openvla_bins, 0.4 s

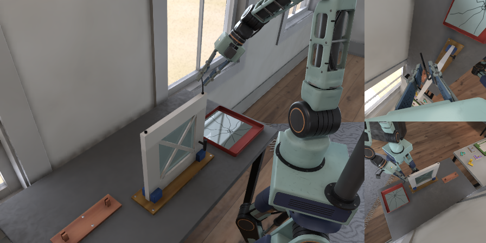R 84 -168 1135, -58 68 45, 81 48 33, 22. Base. Camera 934, 2 -79 -61

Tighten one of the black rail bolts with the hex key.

125 127 127 124 158 80 41 128 128 128
